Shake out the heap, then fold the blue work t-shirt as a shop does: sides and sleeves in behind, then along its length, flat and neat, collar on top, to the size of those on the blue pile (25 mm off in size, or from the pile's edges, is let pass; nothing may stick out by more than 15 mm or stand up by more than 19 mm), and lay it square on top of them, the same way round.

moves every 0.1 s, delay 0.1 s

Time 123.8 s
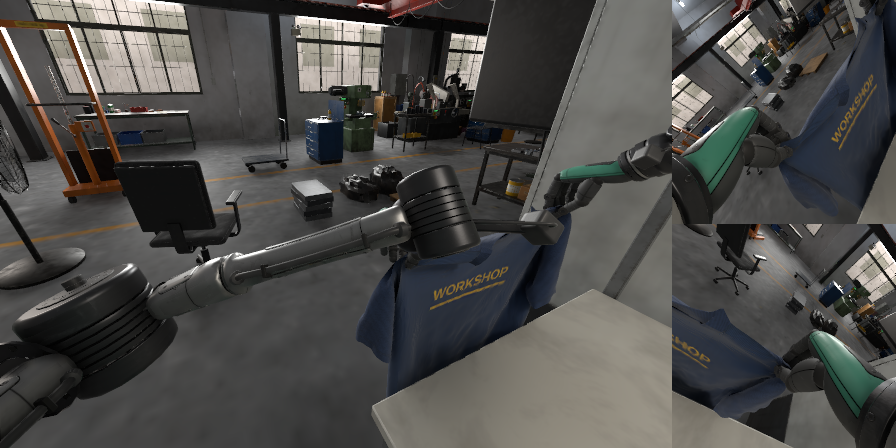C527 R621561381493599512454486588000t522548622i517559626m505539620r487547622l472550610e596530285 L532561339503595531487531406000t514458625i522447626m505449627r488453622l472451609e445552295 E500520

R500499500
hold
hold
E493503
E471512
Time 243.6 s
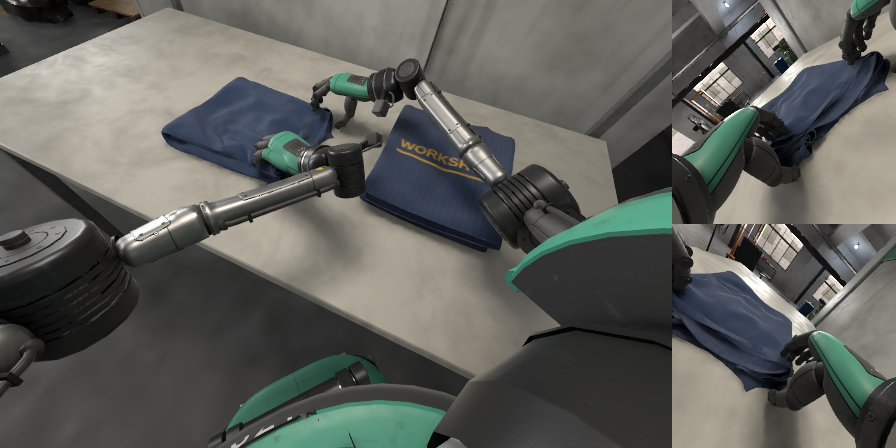C557 R503602399461590518418457538057t515511624i521583625m504583625r487583622l472585609e574571307 L481601352469591529566542438057t515489624i521417625m504417626r488416622l472415610e445561270 E475548

R500503500
R500504500
hold
L499503501t500503501
hold
R499504501t500498501
Lt501504500
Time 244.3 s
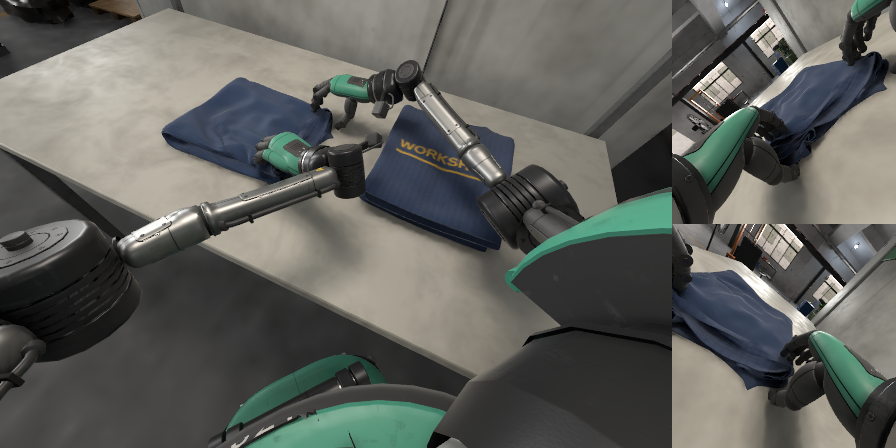C556 R503602399461590518418457538056t515512624i521583625m504583625r487583622l472585609e574571308 L481602352470591529566542438055t515487625i521417625m504417626r488416622l472415610e445561270 E475548

Rt500497501
Lt501505500
hold
Rt499497500
Lt501506500
Rt500503500i500495500m500495500r500495500l500495500 Lt500497500i500505500m500505500r500505500l500504500
R498506501 L498504502
R496507501i500495500m500495500r500495500l500495500 L497505503t500496500i500505500m500505500r500505500
R495506502t499504500i500495500m500495500r500495500l500495500 L496505504t500496500i500505500m500505500r500505500l500503500
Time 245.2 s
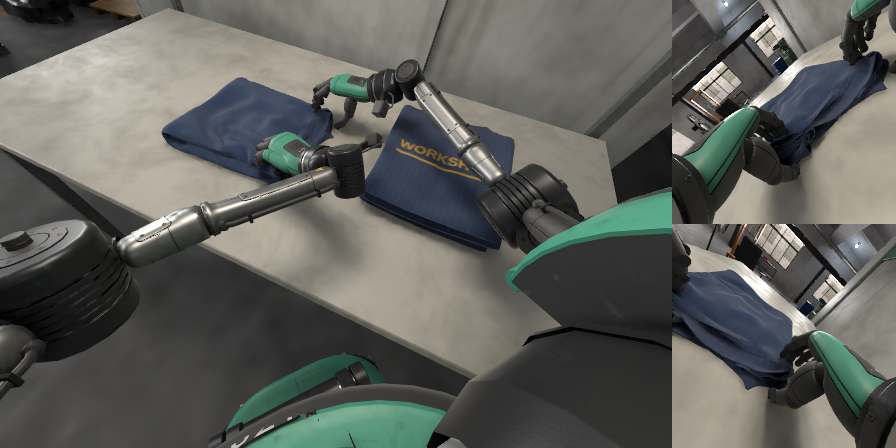C556 R503602400461591518418458538050t516514625i521579626m504579625r487579622l472581609e574571308 L481602352470591529566542438050t515486624i521421626m504421626r488420622l473418610e445561270 E475548

R495506502t499504500i500495500m500495500r500495500l500495500 L495505504t500496500i500505500m500505500r500505500l500503500
R495506502t500504500i500495500m500495500r500495500l500495500 L495505504t500497500i500505500m500506500r500506500l500503500
R495506502t500504500i500494500m500495500r500495500l500495500 L495505503t500497500i500505500m500506500r500506500l500503500
R496506502t500503500i500495500m500495500r500495500l500495500 L496504503t500498500i500505500m500506500r500506500l500503500
R496506502t500503500i500494500m500495500r500495500l500495500 L496504503t500498501i500506500m500506500r500506500l500503500
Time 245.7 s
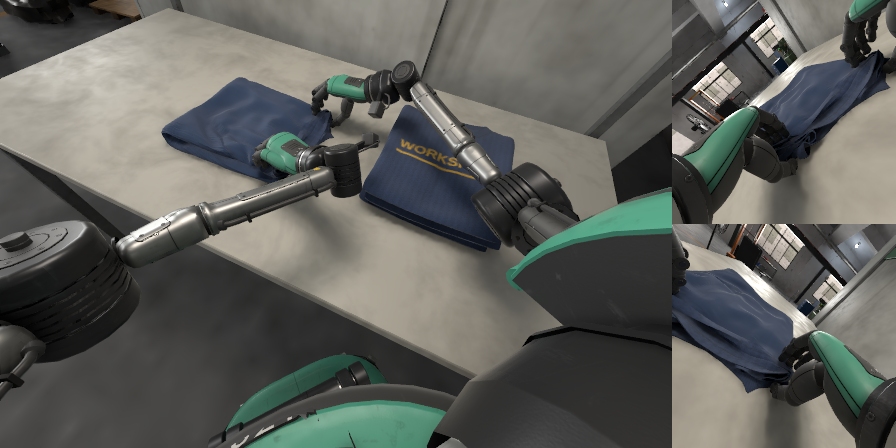C556 R501603400461591518418458538035t515522624i521571626m504572625r487572622l472574609e572571308 L480603353470591529566542438034t515478624i521428626m504429626r488428622l472422610e444561270 E475548

R496505502t500503500i500494500m500495500r500495500l500495500 L496505504t500498501i500506500m500506500r500506500l500503500
R495506502i500494500m500495500r500495500l500495500 L496505504t500498501i500506500m500506500r500506500l500503500
R495506502t500502501i500494500m500495500r500494500l500495500 L496505504t500497501i500506500m500506500r500506500l500504500
R495506502t500502501i500493500m500494500r500494500l500495500 L495505504t500497501i500506500m500506500r500506500l500504500
R495506502t500502501i500493500m500494500r500494500l500495500 L495505504t500497500i500506499m500506499r500506500l500504500
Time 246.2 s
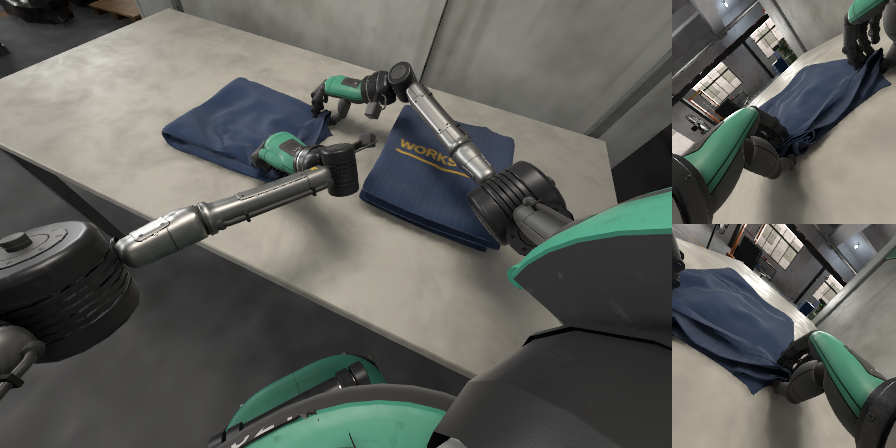C556 R499604401461590518418457538021t515529624i521563626m504564626r487564622l472566609e570571309 L479603354470591529566542438019t515471624i521437626m504438626r488437622l472427610e444561270 E475548

R496507502t500504500i500492499m500494499r500494500l501495500 L495506504t499496500i500506500m500507499r500506499l500505500
R496507502t500505500i500491499m500494499r500494500l501495500 L495506504t499496500i500506500r500506499l500505500
R496508502t500505500i500491499m500494500r500494500l500495500 L496506503t499496500i500506500m500506500r500506500l500506500
R495508502t500499500i500495499m500494500r500494500l500495500 L495507504t499501500i500508499m500507499r500505500l500506500
R495509502i499497498m500493499r500494500l500495500 Li500509499m500507499r500505500l500506500
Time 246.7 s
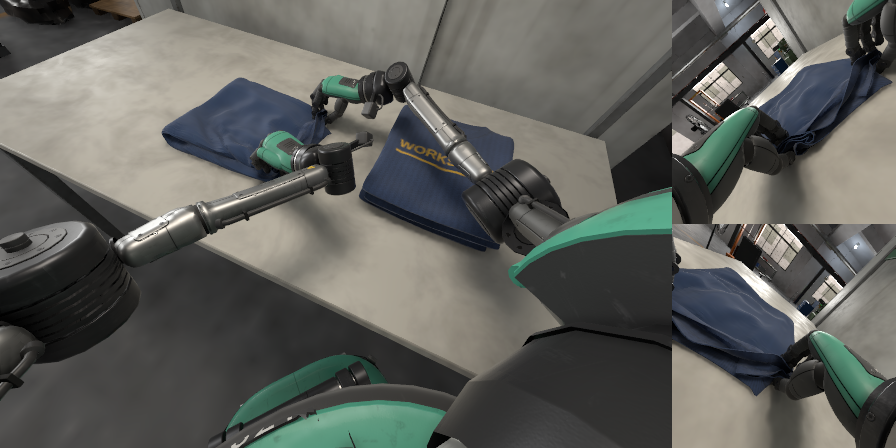C556 R498604402461590518418457538010t515532625i522557627m504558626r487554622l473558609e568571310 L478604356469591530566542438008t516467625i521443627m504444626r487446622l472435610e444561270 E475548

Rm500492498r500494500l500495500 Li499509498m500502499r500505499l500506500
Rm500492499l500495500 Lt500490497i499507497m501505497l501509500
Rt500508498i500494498m500496498r500499499 Lt502475491i498513494m501508495l501510499
Rt502522493i499487495m501493496 Lt504463483i498520490m501512494
Rt504535485i499480491m501490493l500499500 Lt505461481i498522489
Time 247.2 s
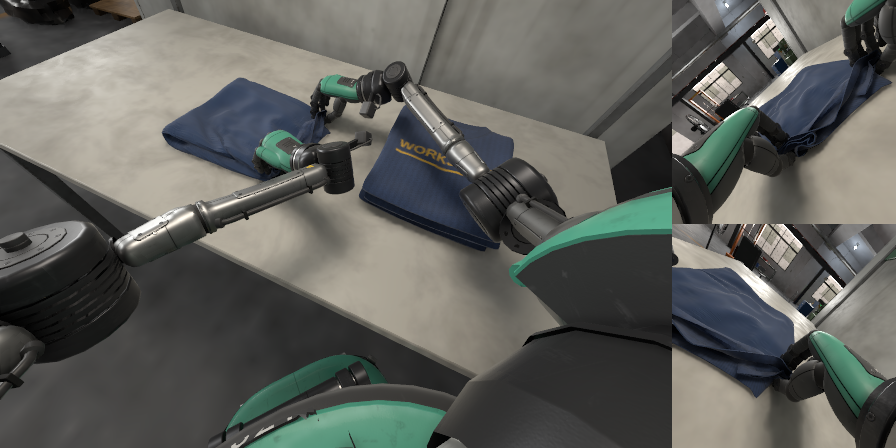C556 R497604402461590518418457538009t515531624i521555626m503553627r487547622l472550609e568571310 L477604356470590530566543438005t515467624i521448626m504447626r487451622l472447610e444561270 E475548

Rt505537482i498478490m501488493 Lm501512494
Rr500499500
Rm502487494 Li498523489m501513494
Rt505535483i498477490m502486494
L497506501t505463481i498524489
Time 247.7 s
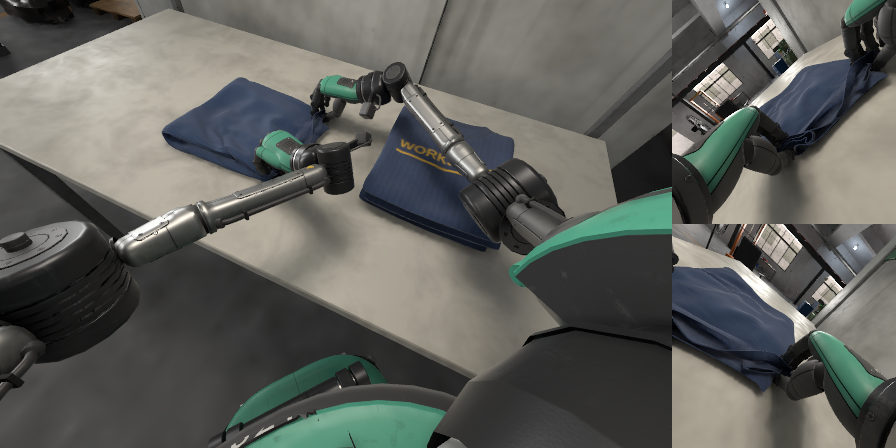C556 R497604402461590518418457538004t516535623i522554626m503554626r487547621l472549609e568571310 L477604356469590530566543438003t515465624i521447626m503447626r487451622l473451609e444561270 E475548

Rt504536482i497476489m502485493 Lt504462481m504513494
Rt504537482i497476489
Rt504537482m504485493 Li497525489
Ri497475489
Rt504538481 Lt504461480m502514493
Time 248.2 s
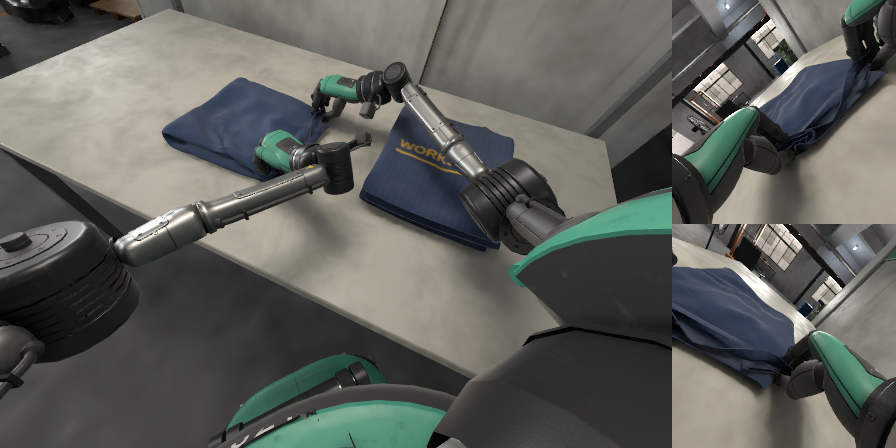C556 R497604402460590518418456538003t516535624i521554626m501553627r487547621l472549609e568571310 L477604356469590530566543438002t516465624i521448626m503448626r487451622l473451609e444561270 E475548

Ri497475488m504485493
Rt505539480i497475488 Lt504460480
Rm502484492
hold
Li496524488
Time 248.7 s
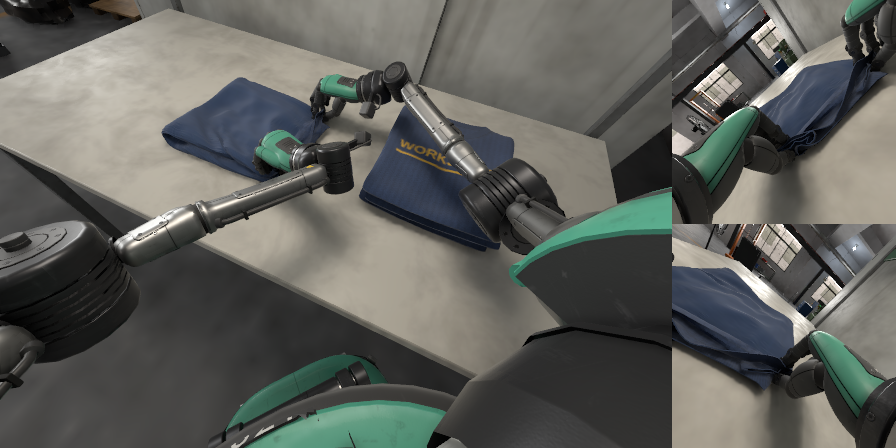C556 R497604402460590518418456538003t517535624i522553626m508553628r487547621l472549609e568571310 L477604356469590530566543438002t516466625i522449626m501449626r487451622l473451609e444561270 E475548

hold
R500509500m500483491
hold
Lt504460480
hold
hold
Li496525488
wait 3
R499503501 L497501501
R498497501 L496495501
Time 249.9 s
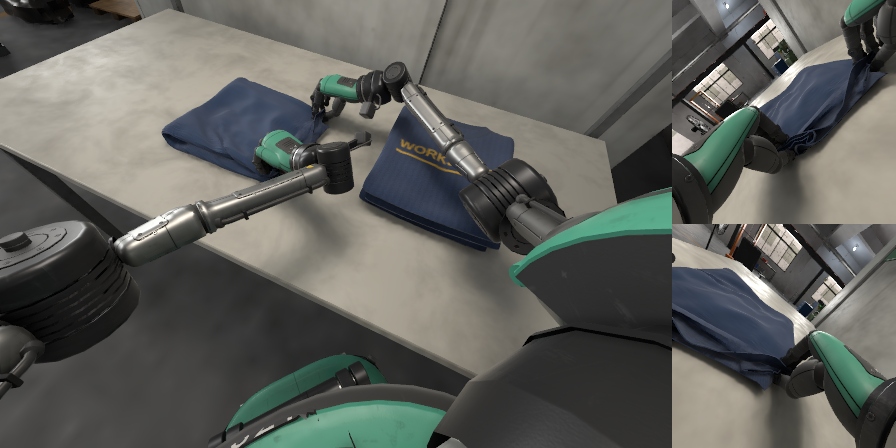C556 R497604402460590518418456538003t516535624i521553626m504553628r487547621l472549609e568571310 L477604356469590530566543438002t516465625i522448626m501448626r487451622l473451609e444561270 E475548

R498492502 L496490502
R498487501500499499500 L496486501m504514493
R498484501 L497484500
R498483501500500499500 L498483500
R498485501 L499484501
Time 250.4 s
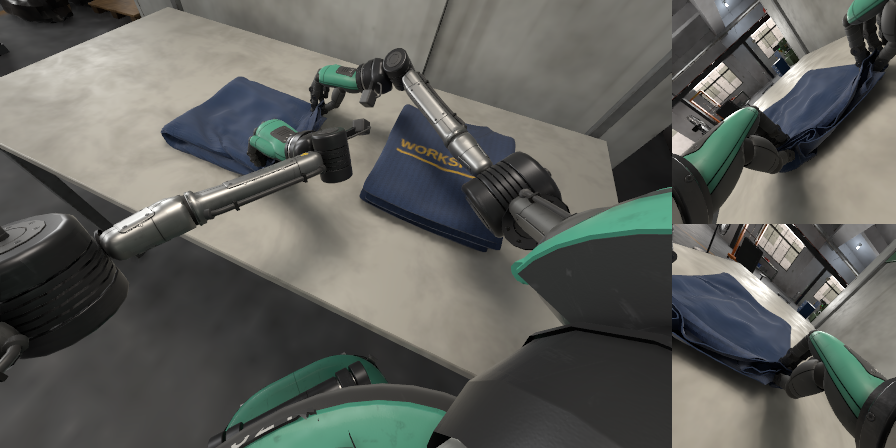C557 R496598402462591517417458537002t516535624i522553626m504553628r487547621l472549609e568569311 L476598356469591529566542438001t516465625i522448626m502449626r487452622l473451609e442559270 E475548

R498485501 L498485501499500500500e496490503
R498484501 L497485501
R498485501 L498485501
R499491500 L499491500
R499496500
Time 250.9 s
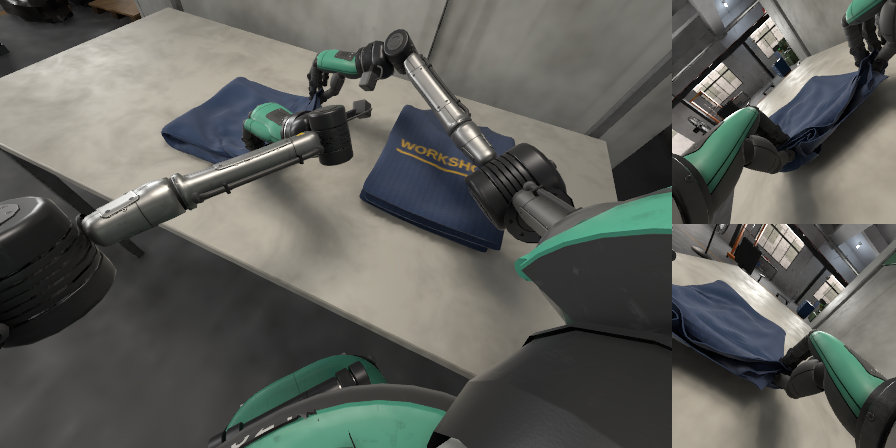C557 R495591403462591517417458538002t516535624i522553626m504553628r487547621l472549609e569567312 L475590356469591528566542437001t516465625i522448626m502449627r487452622l473451609e441555271 E475548

hold
L500500500
hold
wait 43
R498492501 L498492501
R496484502 L495484501e494488503
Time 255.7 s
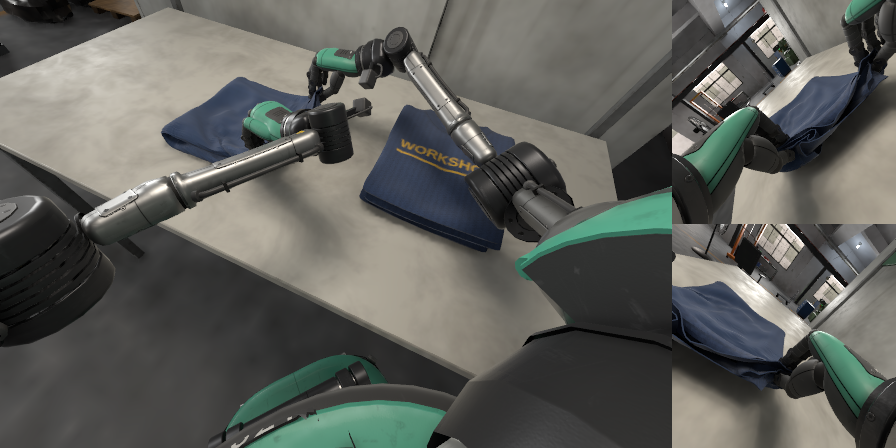C557 R495591403462591517417458538002t516535624i522553626m504553628r487547621l472549609e568566312 L475590356469591528566542437001t516465625i522448626m502449627r487452622l473451609e440555271 E475548

R494479502500499500500 L494479502e491482504
R494480501 L494480502e492483503
R495480501 L495481502e494487502
R495479502 L494480502501499500500e494485502
R495479502 L494480501e494482503
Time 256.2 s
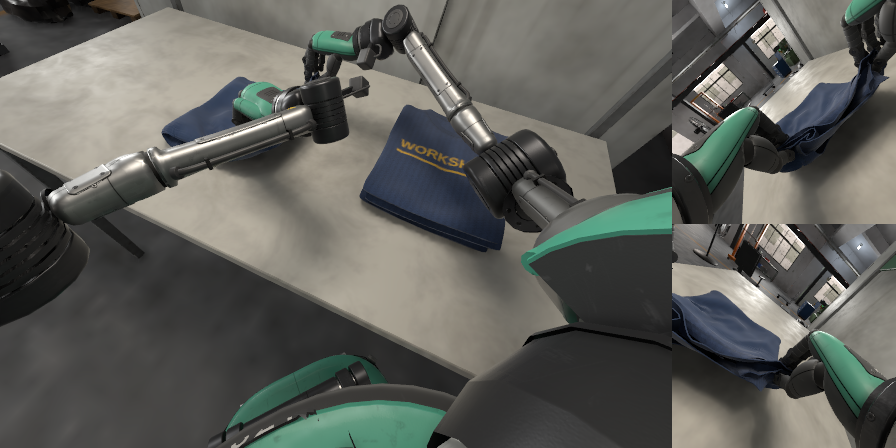C557 R493582404462591517417458537002t516535624i522553626m504553628r487547621l472549609e567563315 L472582357469591528566542437001t516465625i522448626m502449627r487452622l473451609e438548273 E475548

R494479502500499500500 L494480502e494483502
R493480503 L492480502e494487501
R492480503500500500500 L491480503e492485500
R491481503 L490481503e491481500
R491481503500501500500 L490481504500501500500e492483500
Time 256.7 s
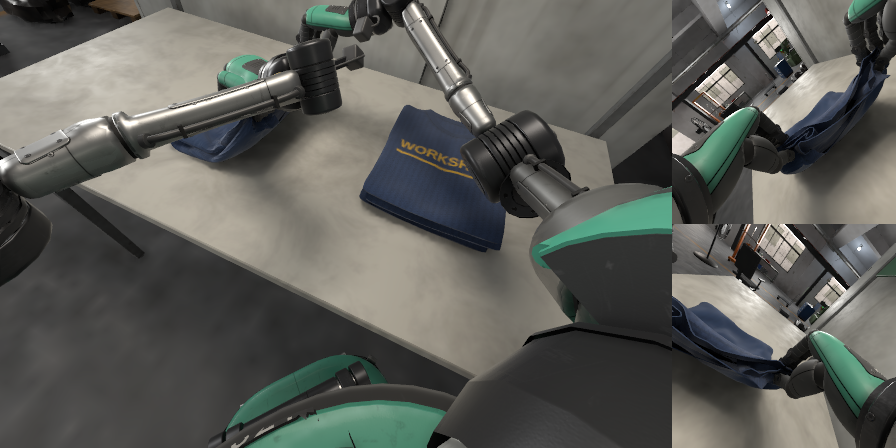C557 R489572405462591516417459536002t516535624i522553626m504553628r487547621l472549609e563558317 L469572359469591529566542438001t516465625i522448626m502449627r487452622l473451609e434541273 E475548

R491480503 L490481504e492487499
R491480503 L490480504
R490482503500501500500 L489481503
R491482503 L490481503
R495487501 L494488502500501500500
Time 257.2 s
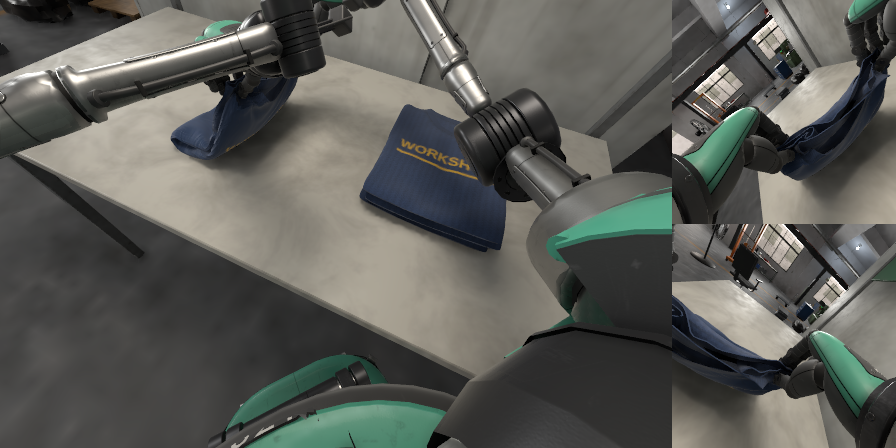C557 R485563407462591517417459537002t516535624i522553626m504553628r487547621l472549609e559552320 L464562361470591529566542438001t516465625i522448626m502449627r487452622l473451609e431534273 E475548

R498494500
hold
L500500499
hold
hold
hold
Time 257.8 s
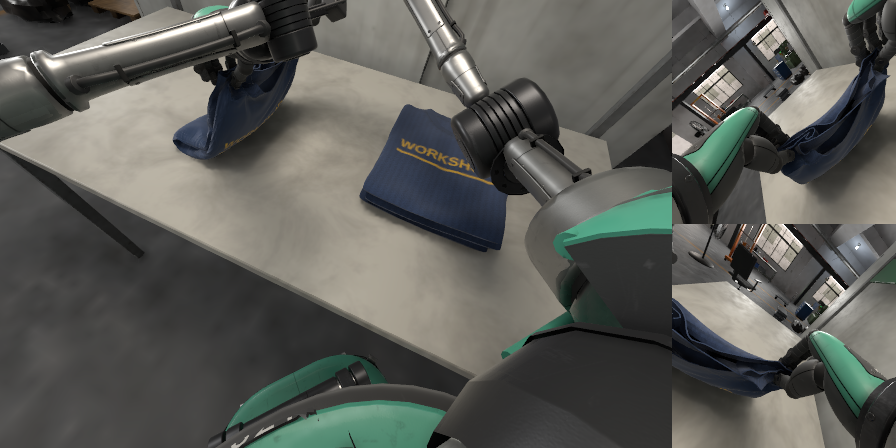C557 R483560407462591517417459538002t516535624i522553626m504553628r487547621l472549609e558550321 L462560361470591529565542437001t516465625i522448626m502449627r487452622l473451609e429533273 E475548

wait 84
R498491498500501501500 L497490499
R496482497 L494482498
R495476497501501500500 L492476498500501500500
R494477496501501500500 L493477498
R494477497501502500500 L492477498
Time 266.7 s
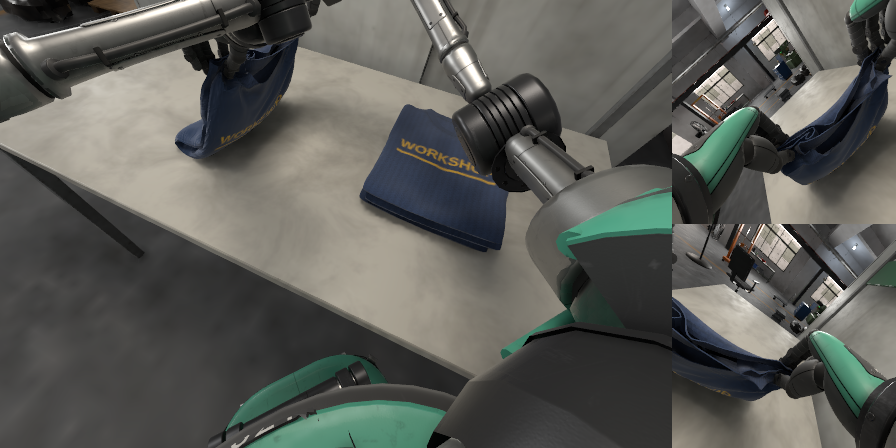C557 R482554406462591517418458539002t516535624i522552626m504553628r487547621l472549609e557549321 L460554361470591529565542437001t516465625i522448626m502449627r487452622l473451609e428531272 E475548

R494478497 L493478498500501501500
R495477497500501501500 L493478498e493487496
R495477496500502501500 L493477498501501500500
R497477492500503500500 L492477495501502500500
R499478488500504500500e510495500 L493478491500504500500
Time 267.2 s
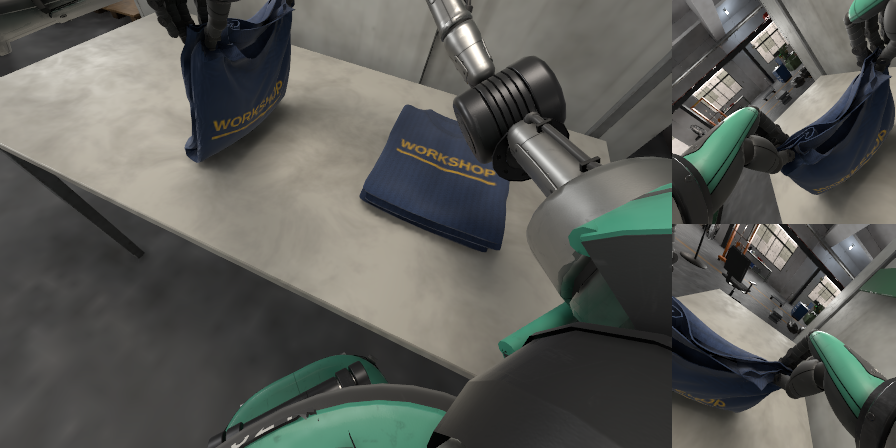C557 R479543405462590519419457540002t515535624i522552626m504553628r487547621l472549609e556545322 L456543360470591530564542436001t516465625i522448626m502449627r487452622l473451609e425525271 E475548

R501479486500504500500 L493479489500505500500
R501479485500504500500 L494479489500504500500
R500480485500504500500 L494479490500504500500
R500479486500504500500 L494479490500504500500
R500479486500504500500 L493479490500505500500
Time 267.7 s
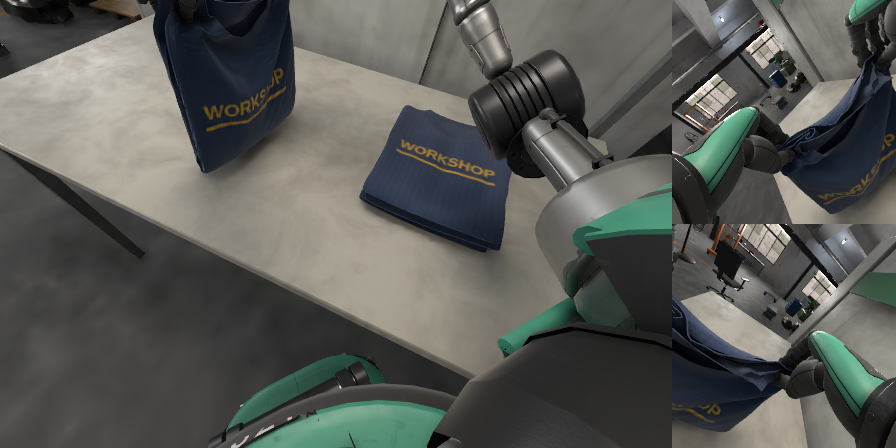C557 R479533399463591522422457546002t515535624i522552626m504553628r487547621l472549609e560543322 L453533355472590532559543432001t516465625i522448626m502450627r487452622l473451609e418522268 E475548

R500479485500505500500 L493480489500505500500
R503484480500506500500 L495484486499505500500
R505489475499507500500 L496490482499506500500e484496489
R507493472499507499500 L498493480499507499500
R507493471499507499500 L497493480498508499500
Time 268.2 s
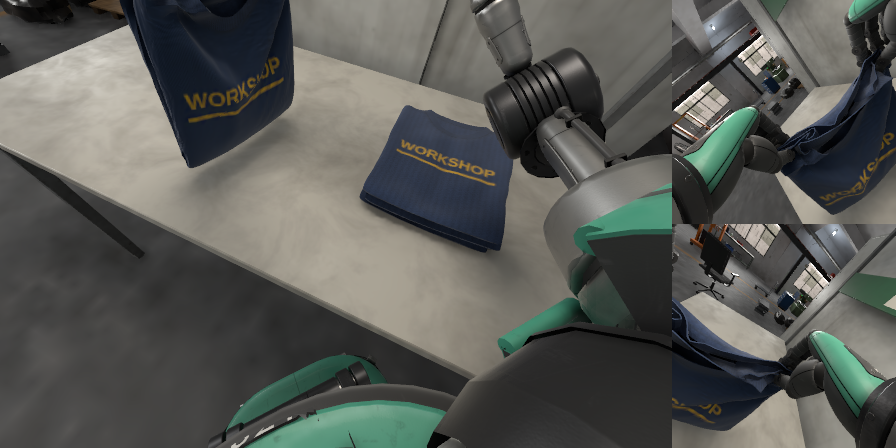C557 R480525390466591525427458553002t515535624i522552626m504553628r487547621l472549609e565543322 L451525349476591534553542426001t516465625i522448626m502450626r487452621l473451609e412519263 E475548

R507493471499507499500 L497493480498508499500
R506493471498507499500 L497493480498508499500
R507493472498508499500 L497494480499507499500
R507493472499508498500e511494498 L497493481499507500500r500501500
R507493472499507498500 L497493481498507500500
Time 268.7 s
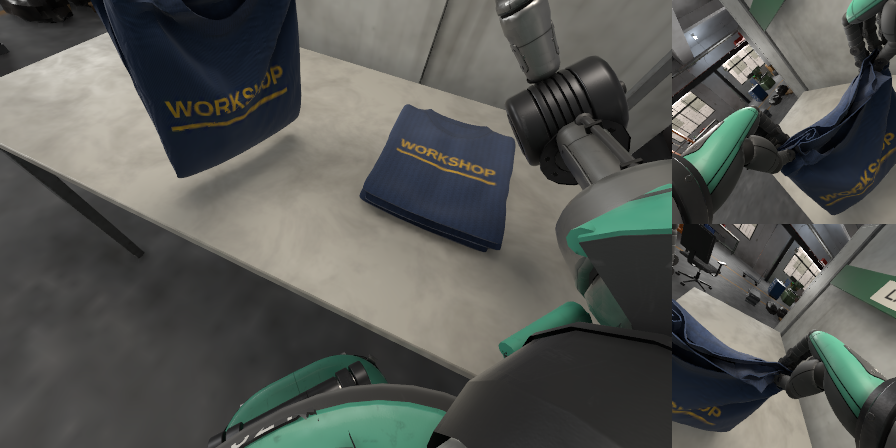C557 R484522376470592527434460563002t515535624i522552626m504553628r487547621l472549609e572543320 L449522339482592535543539419001t516465625i521448626m502450626r487452621l473451609e403520256 E475548

R506493471499507499500 L497493481498508499500
R506495472499507499500 L498495481499507499500
R506498472499507499500 L499498482499507499500
R506499473499506499500 L500499482499507500500e489502487
R506500473498506500500 L500500483499507500500e489501486
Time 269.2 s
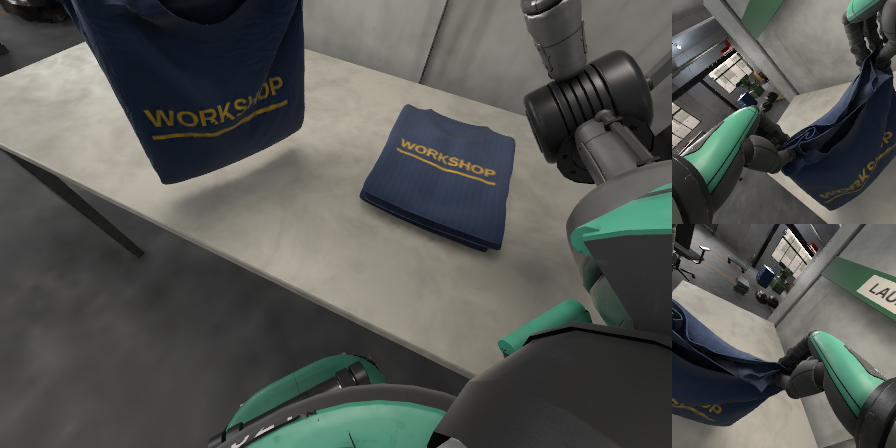C557 R487520362476592530442462572002t514535624i522552626m504553628r487547621l472549609e576541319 L448519330487593535533538413001t517465625i521448626m502450626r487452622l473451609e397521250 E475548

R506499473499506499500 L501499482499507500500
R506499472499507499500 L500499482499506500500
R506499472499507499500 L500499482499506500500
R506499473499507500500 L500500483499507499500t504460479
R506499473499507500500 L500500483499507499500
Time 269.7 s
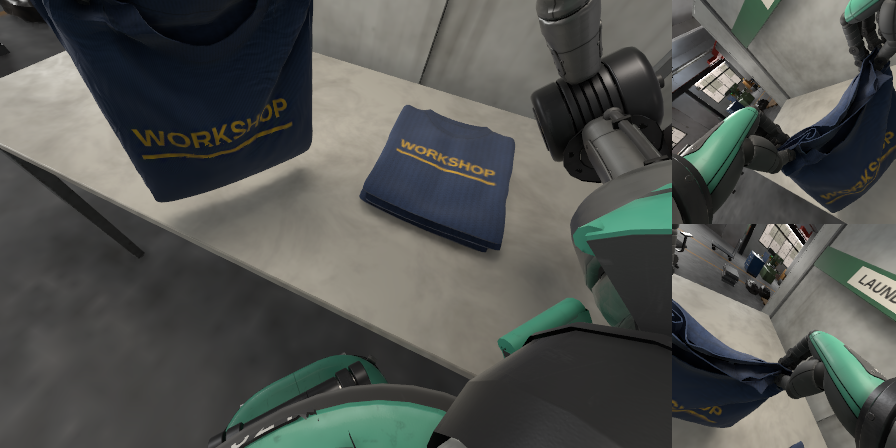C557 R491520348480593531450463579002t514535624i522552626m504553628r487547621l472549609e577540319 L449520321491593535523536410001t517465625i521448626m502450626r487453622l473451609e392523243 E475548

R506499473499506499500e500488501 L499499483499507500500
R506499472499506499500e503482501 L500499483499507500500
R506499474499506499500e504479500 L501499483499506500500
R505500483e502487500 L500500489499504500500
R502499493499502500500
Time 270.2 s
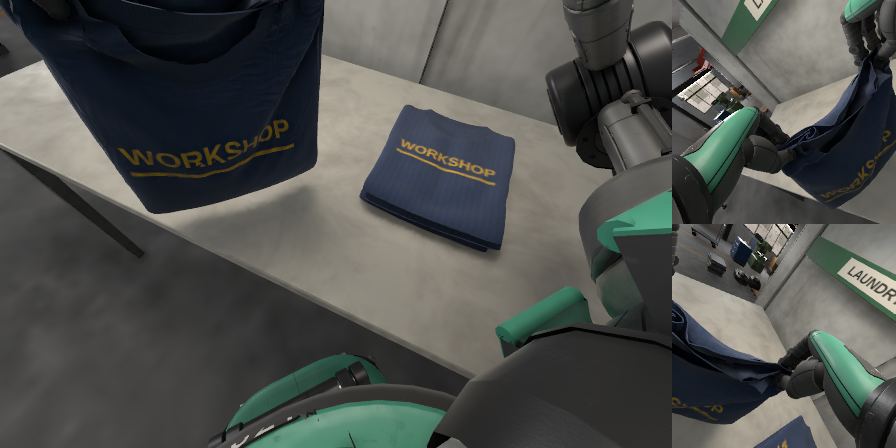C557 R494520335484593532459465584002t514536624i522552626m504553628r487547621l472549609e578534320 L449520313495594535512535407001t517465625i521448626m502450626r487453622l473451609e388525237 E475548

L500500500
hold
hold
hold
hold
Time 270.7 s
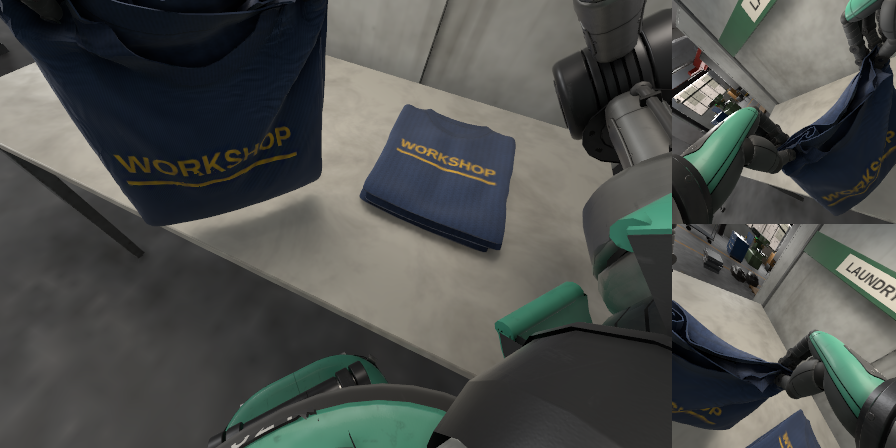C557 R494520333485594531461465585002t514536624i522552626m504553628r487547621l472549609e578532319 L449519312496594534510534407001t517465625i521448626m502450626r487453622l473451609e388525236 E475548

R500499499 L501499499
hold
hold
hold
hold
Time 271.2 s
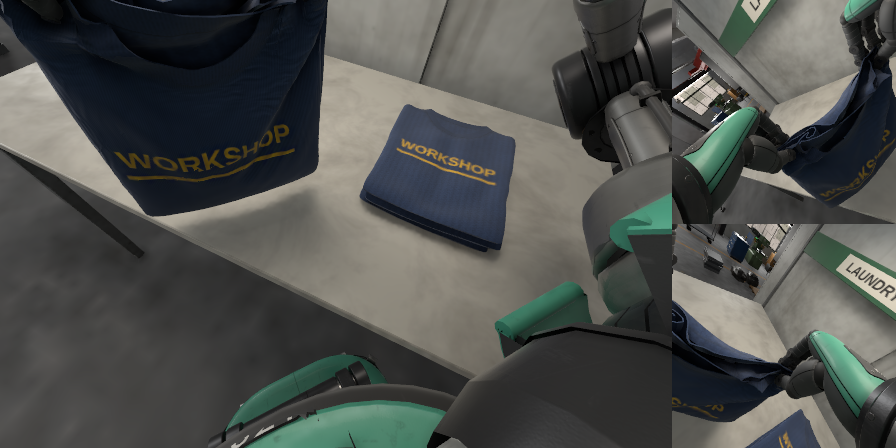C557 R494520333485594531461465585002t514536624i522552626m504553628r487547621l472549609e578532319 L449519312496594534510534407001t517465625i521448626m502450626r487453622l473451609e388525236 E475548

hold
R500499500
hold
hold
hold
